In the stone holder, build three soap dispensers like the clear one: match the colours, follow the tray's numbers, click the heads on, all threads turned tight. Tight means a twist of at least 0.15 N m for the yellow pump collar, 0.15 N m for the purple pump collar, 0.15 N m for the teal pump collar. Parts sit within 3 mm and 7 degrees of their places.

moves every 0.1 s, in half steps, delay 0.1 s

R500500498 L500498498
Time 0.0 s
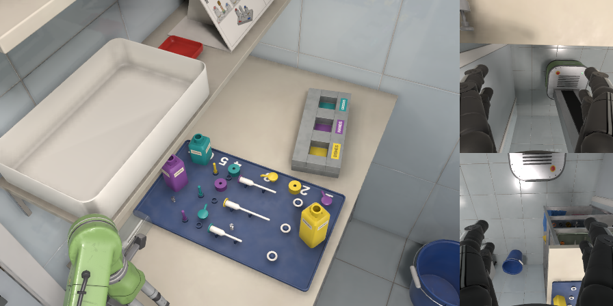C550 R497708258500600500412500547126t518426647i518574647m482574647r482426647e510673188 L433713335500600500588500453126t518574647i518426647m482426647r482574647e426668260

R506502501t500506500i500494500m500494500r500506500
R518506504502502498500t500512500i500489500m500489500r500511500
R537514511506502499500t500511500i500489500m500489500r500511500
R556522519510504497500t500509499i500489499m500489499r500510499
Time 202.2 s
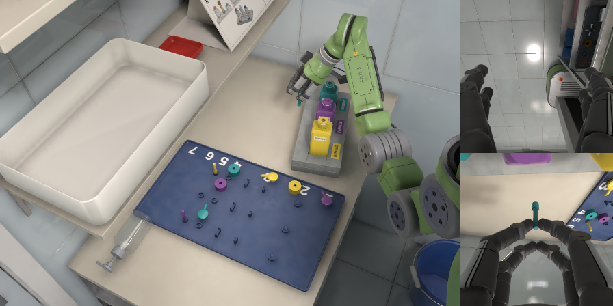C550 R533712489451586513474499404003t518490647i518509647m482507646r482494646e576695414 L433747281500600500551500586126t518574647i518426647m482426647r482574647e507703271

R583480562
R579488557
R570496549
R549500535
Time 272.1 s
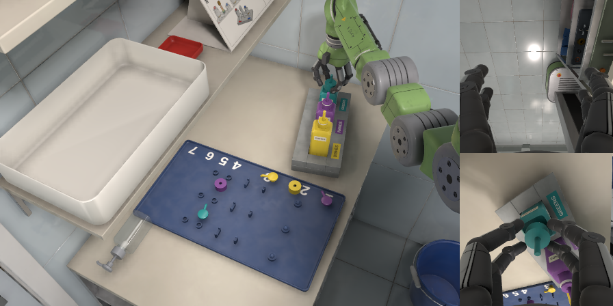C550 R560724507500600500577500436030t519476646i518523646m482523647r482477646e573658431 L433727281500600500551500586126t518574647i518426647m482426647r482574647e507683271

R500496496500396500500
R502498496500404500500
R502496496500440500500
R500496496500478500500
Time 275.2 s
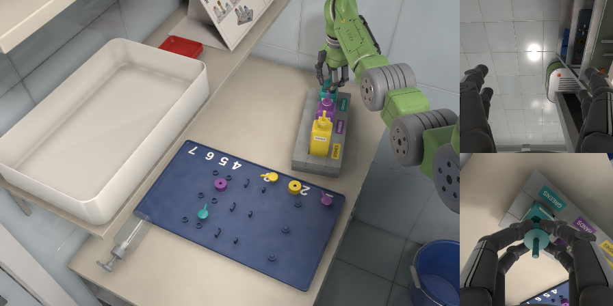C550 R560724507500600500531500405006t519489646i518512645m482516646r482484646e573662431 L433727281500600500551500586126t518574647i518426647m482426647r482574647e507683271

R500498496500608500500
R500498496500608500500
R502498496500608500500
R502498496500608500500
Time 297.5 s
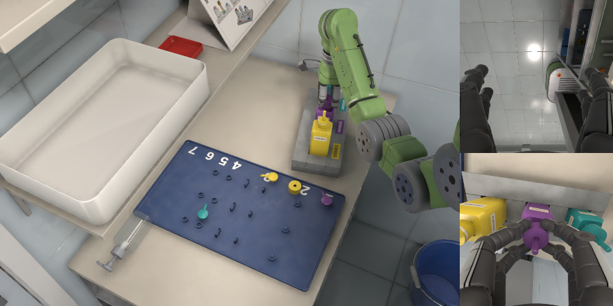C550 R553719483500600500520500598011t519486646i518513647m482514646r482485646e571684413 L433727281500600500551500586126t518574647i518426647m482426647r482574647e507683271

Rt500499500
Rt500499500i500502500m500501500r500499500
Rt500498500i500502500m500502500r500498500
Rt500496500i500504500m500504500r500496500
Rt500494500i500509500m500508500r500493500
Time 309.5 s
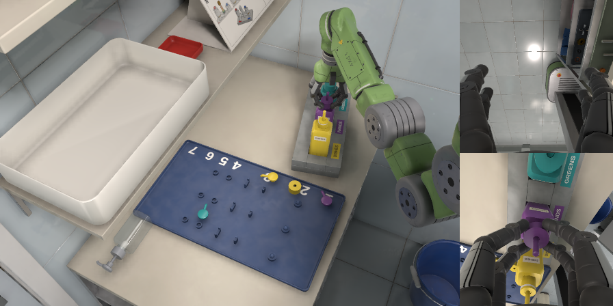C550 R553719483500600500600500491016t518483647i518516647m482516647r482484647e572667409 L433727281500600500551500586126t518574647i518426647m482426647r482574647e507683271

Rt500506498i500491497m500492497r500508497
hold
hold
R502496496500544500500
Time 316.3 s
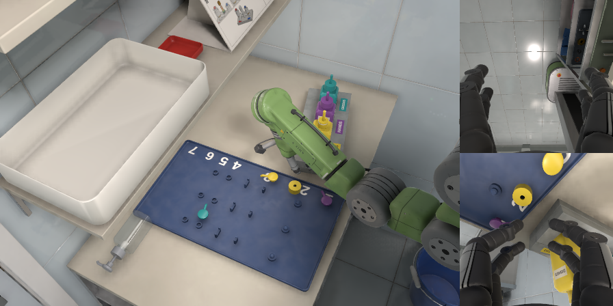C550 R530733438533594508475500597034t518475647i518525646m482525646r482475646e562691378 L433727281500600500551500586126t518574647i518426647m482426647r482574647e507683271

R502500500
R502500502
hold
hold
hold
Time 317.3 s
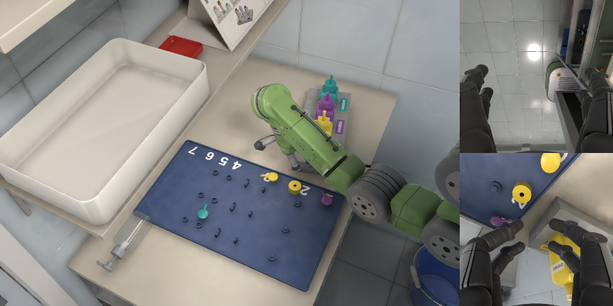C550 R530729439533594509475500597034t518475647i518525646m482525646r482475646e562687379 L433724281500600500551500586126t518574647i518426647m482426647r482574647e507679271

R502446498e498448502 L502446500e496450502
R502452498e498454502 L502452500e498452502
R502456500e498456502 L502456500e498456500
R502462500e498462502 L502462498e498460500
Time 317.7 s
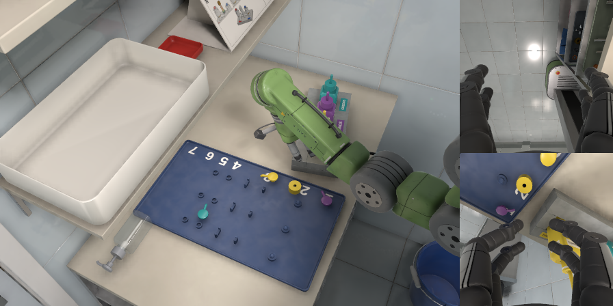C550 R530718438533594508475500597034t518475647i518525646m482525646r482475646e562676379 L433713281500600500551500586126t518574647i518426647m482426647r482574647e507668271

R502476500e498474500 L500476498e500470500
Re498488502 L502492498e498486500
Le498498500
R502498498
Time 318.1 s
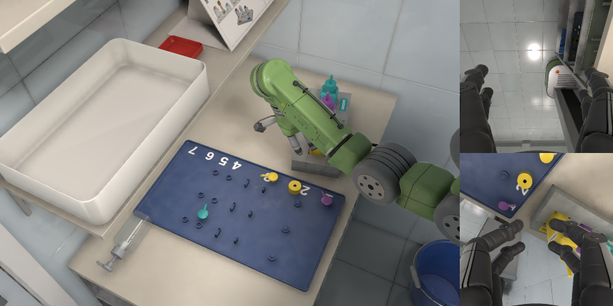C550 R530713438533594508475500597034t518475647i518525646m482525646r482475646e562670379 L433707281500600500550500586126t518574647i518426647m482426647r482574647e507662271

hold
hold
R502506496500494502500t500501500
R501514494500486504500t500505499i500494499m500494499r500505499
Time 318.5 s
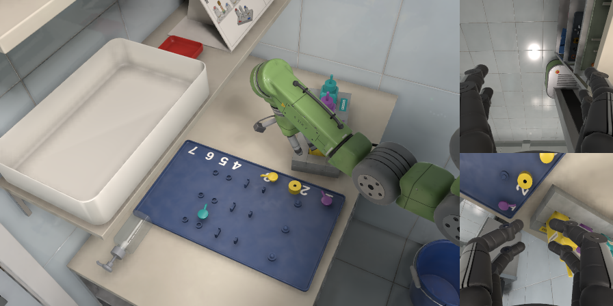C550 R530713438532594509474500596034t518475647i518525646m482525646r482475646e562671378 L433707281500600500550500586126t518574647i518426647m482426647r482574647e507662271

R499528492497478508500t500502500i500498500m500498500r500501500
R499536490495470512500t500502500i500497500m500497500r500503500
R499540488495468514500t500499501i500501501m500501501r500500501e524532480
R499540488495466514500t500499500
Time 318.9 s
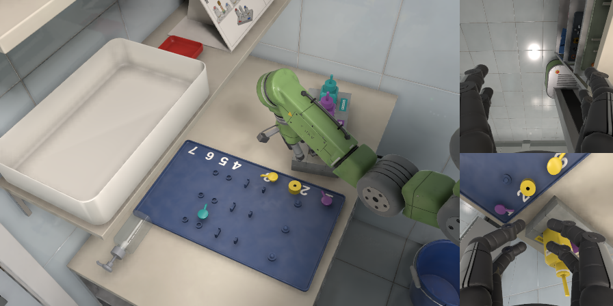C550 R529719437525596511458500591028t518478647i518522646m482522646r482477646e565677376 L433707281500600500551500586126t518574647i518426647m482426647r482574647e507662271

R499540490493466511500m500501500
R499540490493468511500
R499540490491468511500
R499542490491466511500
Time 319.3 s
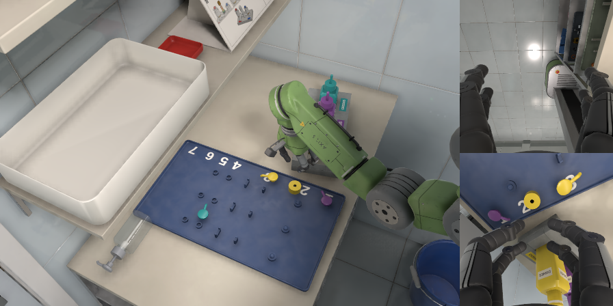C550 R528729435514598511437500578030t518477647i518523647m482523647r482477647e569682372 L433707281500600500551500586126t518574647i518426647m482426647r482574647e507662271

R499542490491466511500
R499540490491468509500
R499540490489468509500
R499538490489468509500
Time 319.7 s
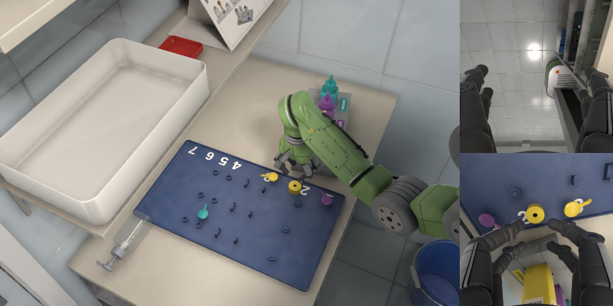C550 R527738432505600506420500559030t518477647i518523647m482523646r482477647e573686370 L433707281500600500551500586126t518574647i518426647m482426647r482574647e507662271

R501530492491474505500
R501520494494482503500
R500510496
hold
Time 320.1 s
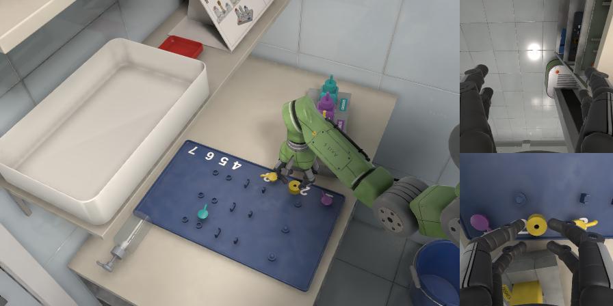C550 R527744431500600500411500545030t518477647i518523647m482523646r482477647e573688370 L433707281500600500551500586126t518574647i518426647m482426647r482574647e507662271

hold
R502506500
R500516500
R500530498
R500538498
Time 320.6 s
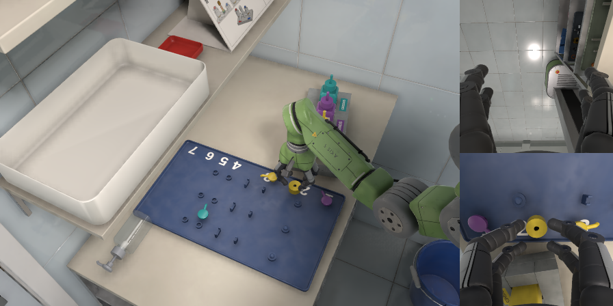C550 R527746431500600500411500545030t518477647i518523647m482523646r482477647e573688370 L433707281500600500551500586126t518574647i518426647m482426647r482574647e507662271

R502534498
R502522498
R502510500
hold
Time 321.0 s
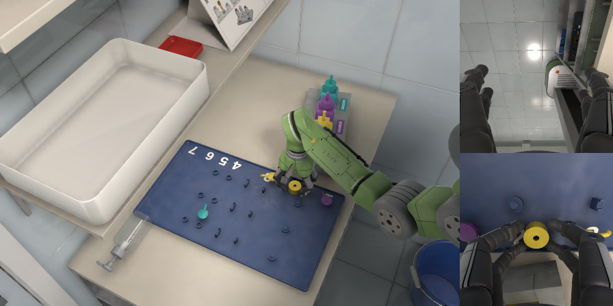C550 R527753431500600500411500545030t518477647i518523647m482523646r482477647e574690370 L433707281500600500551500586126t518574647i518426647m482426647r482574647e507662271

hold
Rt500503500i500497500m500498500r500503500
Rt500505500i500494500m500495500r500505500
Rr500505500
Rt500505500i500494500m500495500r500505500
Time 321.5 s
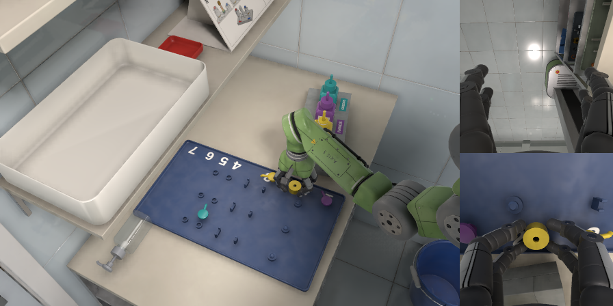C550 R527753431500600500411500545025t518480647i518521647m482521646r482479647e574690370 L433707281500600500551500586126t518574647i518426647m482426647r482574647e507662271

Rt500505500i500494500m500495500r500505500
Rt500505500i500494500m500495500r500505500
Rt501500500i500499500m500499500r500505500
Rt500503498i500494497m500496498r500505498
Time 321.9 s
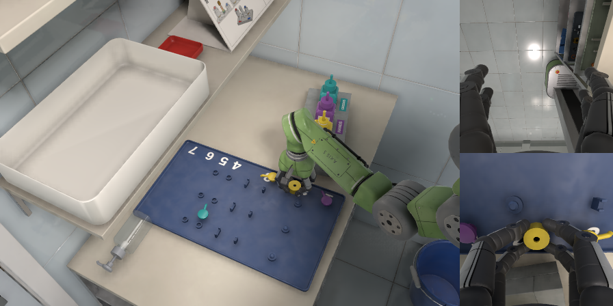C550 R527753431500600500411500545015t518485647i518516647m482517647r482484647e574690370 L433707281500600500551500586126t518574647i518426647m482426647r482574647e507662271

Rt500507497i500489495m500490496r500509496
Rt500508497i500487495m500488495r500511495
Rt500506498i500491497m500491497r500509497
Rr500508497
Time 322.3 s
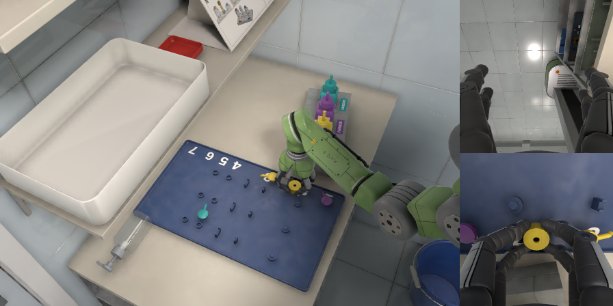C550 R527753431500600500411500545012t519486646i518514646m482515646r482485646e574690370 L433707281500600500551500586126t518574647i518426647m482426647r482574647e507662271

hold
hold
R502486498500498500500
R502472500500496500500
R506456505500486500500
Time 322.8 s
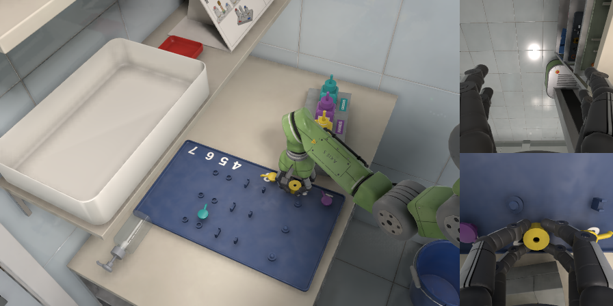C550 R527751431500600500410500544012t519486646i518514646m482515646r482485646e574690370 L433707281500600500551500586126t518574647i518426647m482426647r482574647e507662271

R509446507500474500500
R511446509500466500500i500491496r500509496
R511454511498464500500t499507498i500489496m500490497r500511496
R511460511498462500500t499508497i500488495m500489496r500512495
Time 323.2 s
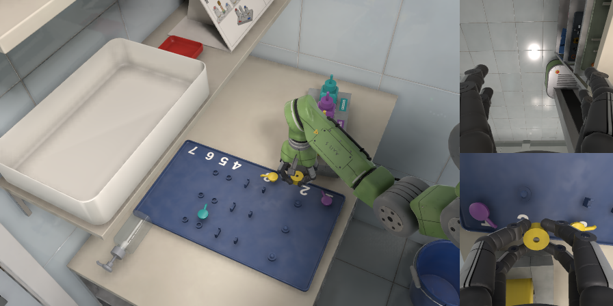C550 R528742432500600501404500529012t519486646i518514646m482515646r482485646e574687370 L433707281500600500551500586126t518574647i518426647m482426647r482574647e507662271

R511464511500462500500m500488496
R511464513500462498500
R511466511500462498500t500508497
R513466511500464500500
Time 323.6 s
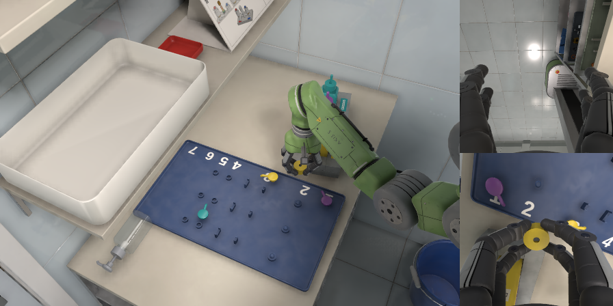C550 R530733436500600500400500497011t518486646i518514646m482515646r482486646e573682373 L433707281500600500551500586126t518574647i518426647m482426647r482574647e507662271

R513468509500464500500
R511468511500462500500
R511468511500462500500
R511466511498462498500
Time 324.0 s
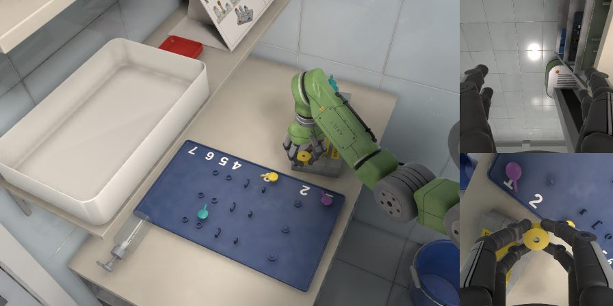C550 R532727438500600500404500473011t519486646i518514646m482515646r482486646e573679374 L433707281500600500551500586126t518574647i518426647m482426647r482574647e507662271

R513468511500464498500
R513468511500464500500
R513468509500462500500
R511468511500462500500
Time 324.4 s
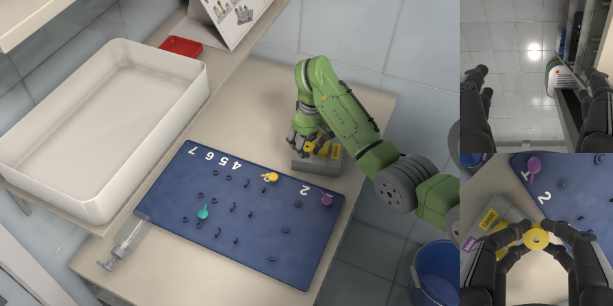C550 R535720440501600500414501448011t519486646i518514646m482515646r482486646e573675376 L433707281500600500551500586126t518574647i518426647m482426647r482574647e507662271

R511470511500462498500
R511470511500464498500
R511470511500464500500
R511470511500462500500
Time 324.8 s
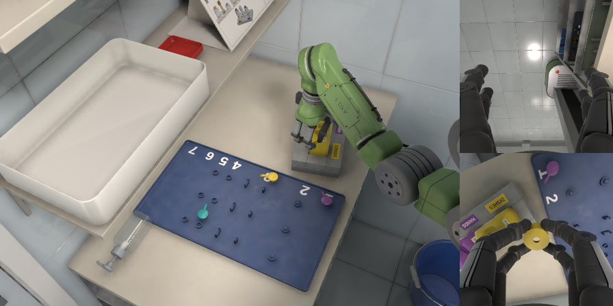C550 R537714443501600500432501426011t519486646i518514646m482515646r482486646e573670377 L433707281500600500550500586126t518574647i518426647m482426647r482574647e507662271

R513472511500462500500
R513474511500462500500
R511474511500464500500
R511476511500464500500
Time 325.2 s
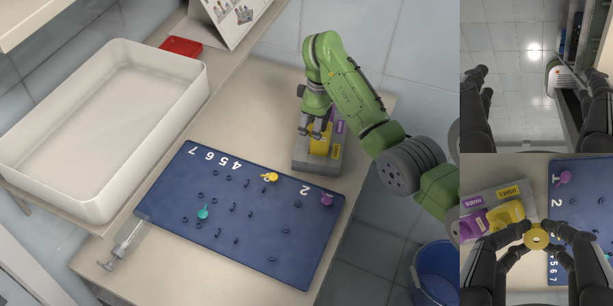C550 R539708445501600500456501410011t519486646i518514646m482515646r482486646e573665379 L433707281500600500551500586126t518574647i518426647m482426647r482574647e507662271

R511478511500462500500
R511480513500462500500e499488508
R511482513500464500500e499490510
R511484513500464500500e499492510
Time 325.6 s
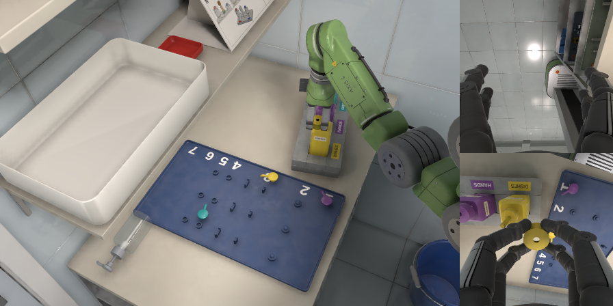C550 R541703449501600500485501401011t519486646i518514646m482515646r482486646e573660382 L433707281500600500551500586126t518574647i518426647m482426647r482574647e507662271

R511484515502462500500i501488495m501488495r501512495e499492512
R511488513500462500500e499494512
R511488513500462500500
R511492515500464500500i501488496m501488496r501512496
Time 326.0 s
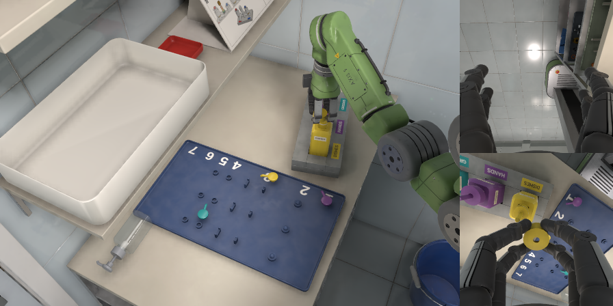C550 R543700452501600501510501400011t519486646i518514646m482515646r482486646e573659383 L433707281500600500551500586126t518574647i518426647m482426647r482574647e507662271

R511492515500464500500i501488496m501488496r501512496e499496512
R511494515500462500500i501488496m501488496r501512496e499498512
R511498515500462500500t499508497i501488495m501488495r501512495e501496514
R511500515500462502500i501488495m501488495r501512495
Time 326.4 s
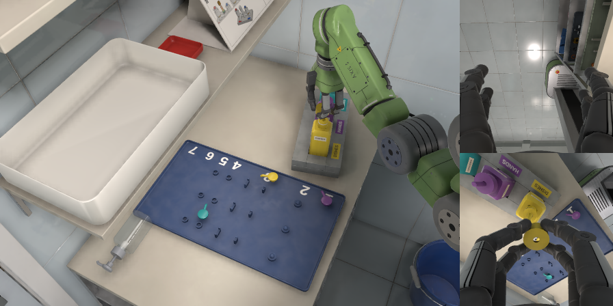C550 R545699455501600501537500407011t519486646i518513647m482515646r482486646e573657386 L433707281500600500550500586126t518574647i518426647m482426647r482574647e507662271

R511502513500464502500i501488495m501488495r501512495
R509502511500470500500i501488495m501488495r501512495
R507502507500478500500i501488495m501488495r501512495
R504500504500488500500i501488495m501488495r501512495
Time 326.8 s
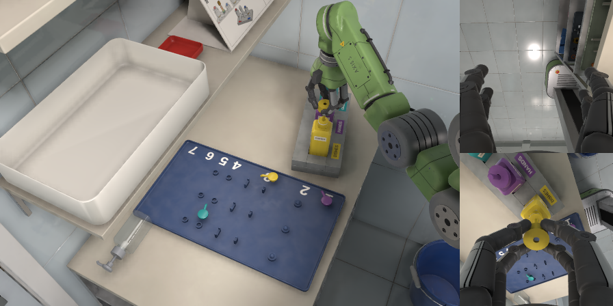C550 R547700459500600500561500421011t518486646i518513646m482515646r482486646e573656389 L433707281500600500551500586126t518574647i518426647m482426647r482574647e507662271

R502498500i501488495m501488495r501512495
Ri501488495m501488495r501512495
Ri501488495m501488495r501512495
Ri501489495m501488495r501512495
Ri501489495m501488495r501512495
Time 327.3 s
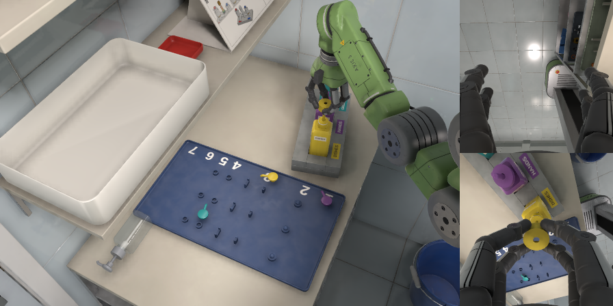C550 R547700459500600500564500423011t518486646i518513646m482515646r482486646e573655389 L433707281500600500551500586126t518574647i518426647m482426647r482574647e507662271

R502504498i502489495m501488495r501512495
R502514496i502488496m502488496r502512495
R502522496i502488496m502488496r502512495
R502526496i502489496m502488496r502512495
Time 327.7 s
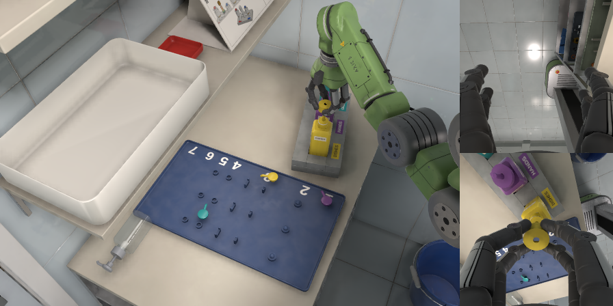C550 R547701459500600500564500423011t518486646i518513646m482515646r482486646e573656389 L433707281500600500551500586126t518574647i518426647m482426647r482574647e507662271

R502524498i502488495m502488495r502512495
R502520498i502488495m502488495r502512495
R502512498i502488495m502488495r502512495
Ri502488495m502488495r502512495
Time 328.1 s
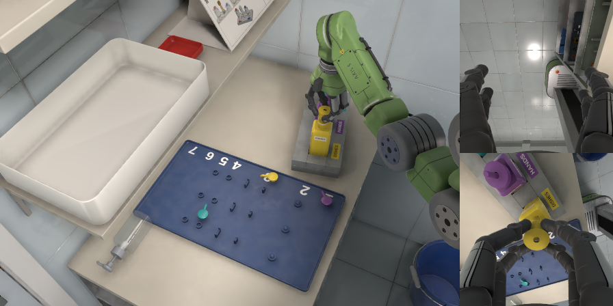C550 R547707459500600500564500423011t518486646i518514646m482515646r482486646e574659388 L433707281500600500551500586126t518574647i518426647m482426647r482574647e507662271

Ri502488495m502488495r502512495
Ri502488495m502488495r502512495
Ri502488495m502488495r502512495
R500504498i502488495m502488495r502512495
R500512498i502488495m502488495r502512495
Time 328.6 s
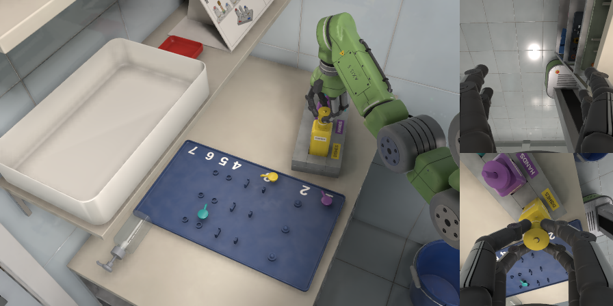C550 R547707459500600500564500423011t518486646i518513646m482515646r482486646e574660388 L433707281500600500551500586126t518574647i518426647m482426647r482574647e507662271

R500518498i502489495m502488495r502512495
R500518498i502489495m502488495r502512495
R500518498i502489495m502488495r502512495
R500516498i502489496m502488496r502512496
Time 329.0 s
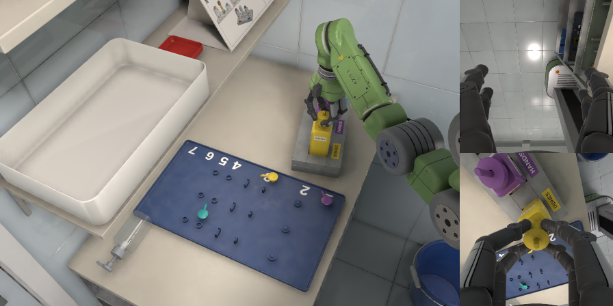C550 R547711459500600500564500423011t518486646i518514646m482515646r482486646e574662388 L433707281500600500551500586126t518574647i518426647m482426647r482574647e507662271

R502510498i502489496m502488496r502512495
R502504498i502489496m502488496r502512495
Ri502488495m502489495r502512495
Ri502488495m502488495r502511495
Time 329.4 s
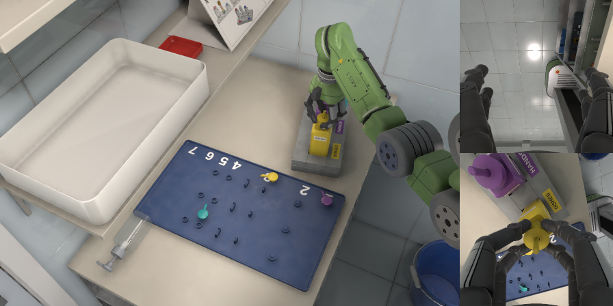C550 R547714459500600500564500423011t518486646i518514646m482515646r482486646e574663388 L433707281500600500551500586126t518574647i518426647m482426647r482574647e507662271

Ri502488496m502488496r502511496
R502498498500524500500i502488496m502488496r502511496
R502498498500566500500i502488496m502489496r502511496
R502498498500596500500i502488495m502488495r502511495
R502498498500606500500i502488495m502488495r502511495
